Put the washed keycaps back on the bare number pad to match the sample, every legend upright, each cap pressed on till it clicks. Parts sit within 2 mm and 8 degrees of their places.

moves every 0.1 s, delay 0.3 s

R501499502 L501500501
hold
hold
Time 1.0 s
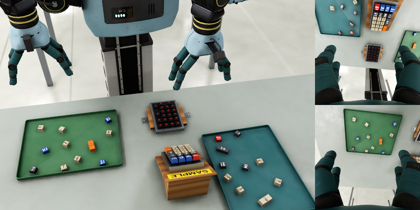C545 R427622402500600500596500527112t519434631i519566631m481566631r481434631e367573450 L525625401500600500404500473112t519566631i519434631m481434631r481566631e574587458

R500500501 L500499502
L500499502
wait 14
B501504495
B503514481
B506526462
B509537447
R505498502 B511543439
B511545437
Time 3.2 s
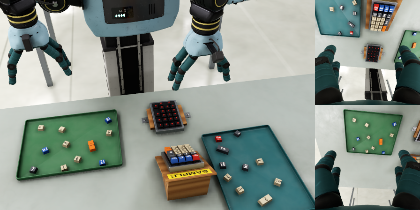C545 R426623403500600500597499525112t519434631i519566631m481566631r481434631e369573453 L524625400500600500403501475112t519566631i519434631m481434631r481566631e576587456

B510541442
B508533453
B505521470
hold
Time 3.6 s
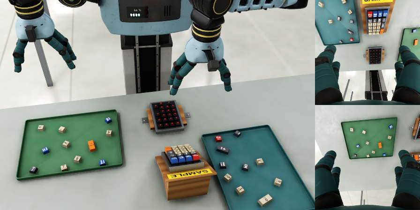C545 R428622413500600500600500508112t519434631i519566631m481566631r481434631e378572471 L524625393500600500400500492112t519566631i519434631m481434631r481566631e582587439

hold
hold
hold
hold
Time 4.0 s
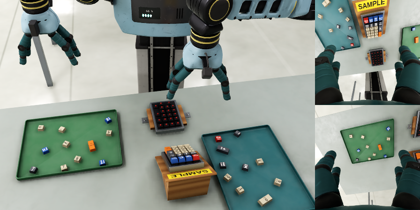C545 R429622418500600500600500499112t519434631i519566631m481566631r481434631e384573481 L523626389500600500400500501112t519566631i519434631m481434631r481566631e585587429

hold
hold
hold
hold
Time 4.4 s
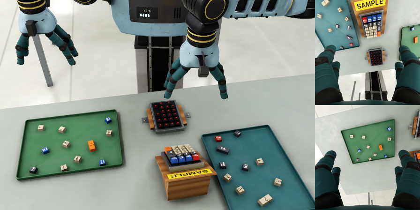C545 R427622418500600500600500499112t519434631i519566631m481566631r481434631e384573481 L521625389500600500400500501112t519566631i519434631m481434631r481566631e585587429

R500501501 L500500501
R501505501e501505499 L501506501e499507500
R501514501e501514499 L502515501e499515500
R501523501e501523499 L502524501e500524500
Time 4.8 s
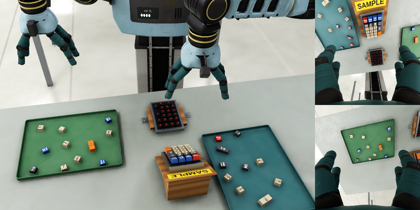C545 R428622418500600500600500499112t519434631i519566631m481566631r481434631e384573481 L522625389500600500400500501112t519566631i519434631m481434631r481566631e585587429

R501531501e500529499 L501531501e500530499
R501535501e499531498 L500534501e500533499
R501533501e500530498 L500533501e500532499
R501529501e500528499 L501529502e500530499
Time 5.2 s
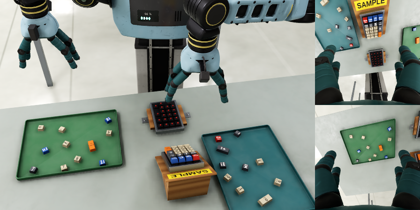C545 R428626418500600500600500499112t519434631i519566631m481566631r481434631e384576481 L522629389500600500400500501112t519566631i519434631m481434631r481566631e585591429

R501522502e501525500 L501523502e499526500
R501513502e502518500 Le498518500
L501506501
hold
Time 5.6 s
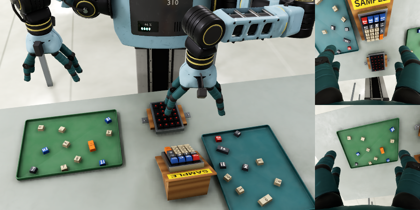C545 R428637418500600500600500499112t519434631i519566631m481566631r481434631e384586480 L522640389500600500400500501112t519566631i519434631m481434631r481566631e585601429

hold
hold
hold
R498500501500502499500
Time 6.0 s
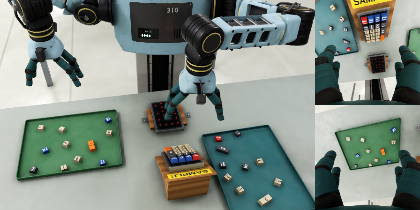C545 R428641418500600500600500499112t519434631i519566631m481566631r481434631e384591481 L522644389500600500400500501112t519566631i519434631m481434631r481566631e585606429

R492498501500507498500e497503505
R485497501499512496500e495506510
R477496501499518494500e493509515
R471497501499523491500e491514518
R467498502500528489500e489520521
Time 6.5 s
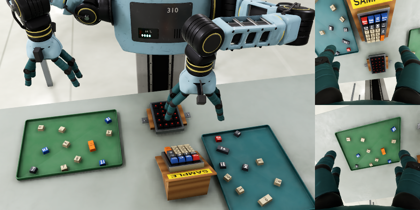C545 R426640418502600500600498495112t519434631i519566631m481566631r481434631e384592481 L522644389500600500400500501112t519566631i519434631m481434631r481566631e585606429

R465501502502531486500e488524521
R466505503503532483500e487531519
R469510502505532480500e487537515
R476515500508531479500e488541508
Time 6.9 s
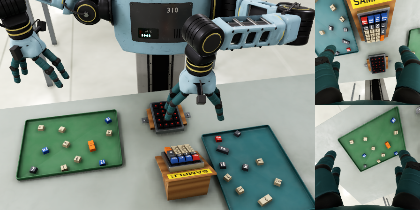C545 R417640418512599498594488469112t519434631i519566631m481566631r481434631e381596487 L522644389500600500400500501112t519566631i519434631m481434631r481566631e585606429

R484519497510529478500e490543501
R494522493513526479500e492542491
R504523489515522480500e494540482
R513522485517518483500e497537472
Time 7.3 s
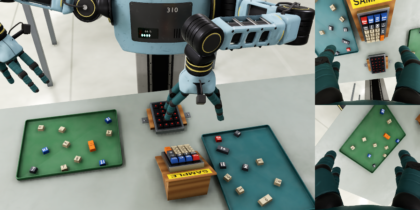C545 R408643417533594495573471438112t519434631i519566631m481566631r481434631e376608493 L522644389500600500400500501112t519566631i519434631m481434631r481566631e585606429

R519519482517514486500e500531467 Le499500501
R523515480517511490500e503523463 Le499499500
R526510480517508494500e505514461
R526506481516506498500e507504462 Le499498500
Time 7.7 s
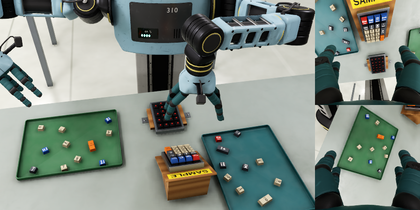C545 R409650413553585500548470417112t519434631i519566631m481566631r481434631e374620489 L522644389500600500400500501112t519566631i519434631m481434631r481566631e585606429

R523503484514505501500e508497465 Le499499500
R519501486512505504500e508493470 Le499501500
R515499488510504505500e509492475
R511498491508504506500e508491480
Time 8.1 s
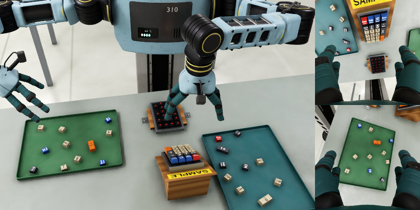C545 R417653407560580511538484409112t519434631i519566631m481566631r481434631e376626477 L522644389500600500400500501112t519566631i519434631m481434631r481566631e585605430

R508497494506503505500e506491485
R505497496e504493491
R503498499502502502500
hold
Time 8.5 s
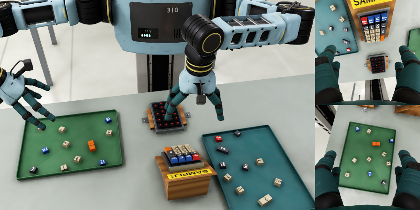C545 R421653403556581518534497406112t519434631i519566631m481566631r481434631e378624468 L522644389500600500400500501112t519566631i519434631m481434631r481566631e585605430

hold
hold
hold
hold
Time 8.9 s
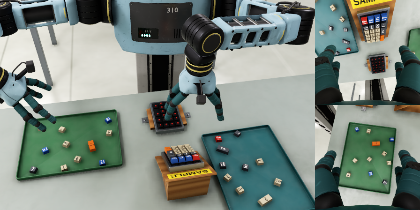C545 R422653402554582519532500405112t519434631i519566631m481566631r481434631e379622466 L522644389500600500400500501112t519566631i519434631m481434631r481566631e585605430

hold
R502498502
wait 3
L502501502499505500500
L503502502498512501500
L505505503496525501500
L506508504494538502500
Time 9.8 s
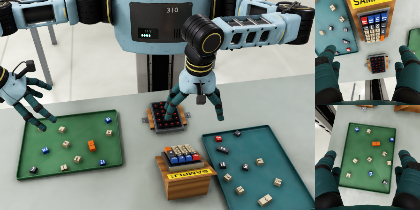C545 R422653402554582519532500405112t519434631i519566631m481566631r481434631e379622467 L522644389500600500400500501112t519566631i519434631m481434631r481566631e585605430

L507512504492551503500
L507514503491560505500
L507515502491565507500
L506515501493566508500
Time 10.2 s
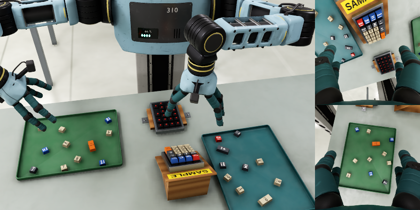C545 R422653402554582519532500405112t519434631i519566631m481566631r481434631e379622467 L523646390498600496405500530112t519566631i519434631m481434631r481566631e588606430

L504514500494562509500
L502512500496555509500
L501509500498542508500
L501506500499529505500
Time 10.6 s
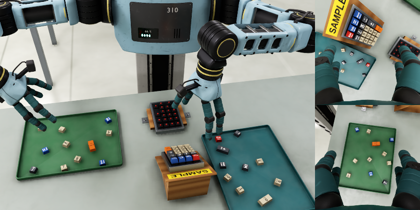C545 R422653403554582519532500405112t519434631i519566631m481566631r481434631e379622467 L524650390486599492448500585112t519566631i519434631m481434631r481566631e595613433

L501503500499517503500
hold
L501500501
hold
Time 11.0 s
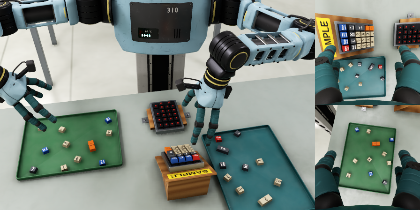C545 R422653402554582519532500405112t519434631i519566631m481566631r481434631e379622467 L524654390476597498492500600112t519566631i519434631m481434631r481566631e598618434

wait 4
L501499502
hold
hold
hold
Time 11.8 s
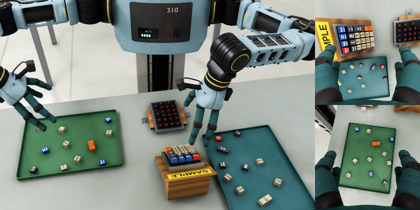C545 R422653402554582519532500405112t519434631i519566631m481566631r481434631e379622467 L524654390475597499496500600112t519566631i519434631m481434631r481566631e599619434

R499504498499496502500t500506500i500494500m500494500r500506500 L506499501500494501500
R497510493497491506500t500512500i500488500m500488500r500512500 L513500501500486502500
R492522484494482511500t500511500i500489500m500489500r500511500 L525500501500472505500
R489532476491474517500t500511500i500489500m500489500r500511500 L537501501499459507500e536500530
R485543468486466521500t500511500i500489500m500489500r500511500 L549501500496445508500e543502540
R484550463482460524500t500511495i500489497m500489497r500511497 L556501499494435509500e543502546
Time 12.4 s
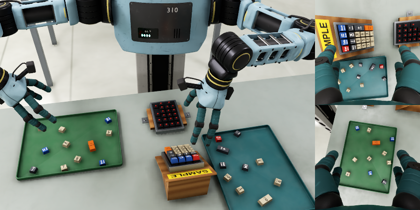C545 R421654402552583520535500406103t519441632i519560632m481560632r481440632e379622465 L525654390474597497491500600112t519566631i519434631m481434631r481566631e600619435

R483554460478456524500t500511489i500490492m500490492r500510492 L558501497492430508500e537501545
R483555459474455522500t500516482i500486485m500486485r500514485 L558501496491429508500e528502539
R484552461473457518500t500514485i500485483m500485483r500515483 L553500495491433506500e518500528
R486546465474462514500t500510489i500488486m500488486r500512486 L547500494491440503500e510501516
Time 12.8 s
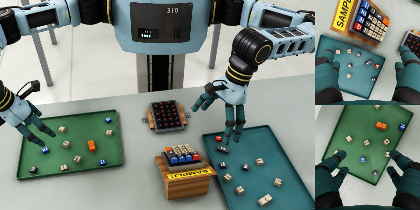C545 R416667392528594522564499423075t519455630i519546631m481546631r481454631e385623455 L539654389473594479440501580112t519566631i519434631m481434631r481566631e613620446

R490535474479470510500t500508494i500491490m500491490r500509490 L536500495492453501500
R493524483485479506500t500509497i500492495m500492495r500508495 L525499496494467500500
R497513491491488503500t500510499i500491497m500490497r500510497 L514499498497481500500
Rt500505500i500490499m500490499r500510499
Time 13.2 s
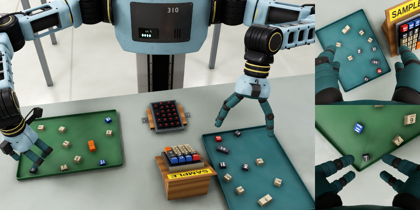C545 R411684379502600502592499462040t519473612i519530614m481530614r481470614e387626451 L557654387492589456401499517112t519566631i519434631m481434631r481566631e621620458

Rt500504500i500495499m500495499r500505499
Rt500501500i500499500m500499500r500501500 L501500501
Rt500503498i500497498m500497498r500503498
Rt500501500i500499500m500499500r500501500
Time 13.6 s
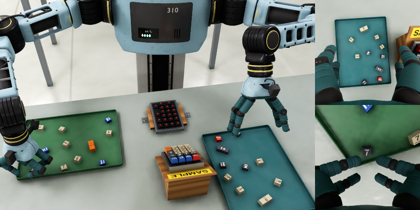C545 R409690374498599489598500480020t519483609i519519609m481519609r481481609e386628453 L564654385505587451401499488112t519566631i519434631m481434631r481566631e621620458

Rt500502499i500496498m500496498r500504498
Rt500504498i500494497m500494497r500506497
R500499500t500499501i500499501m500500501r500500501
hold
hold
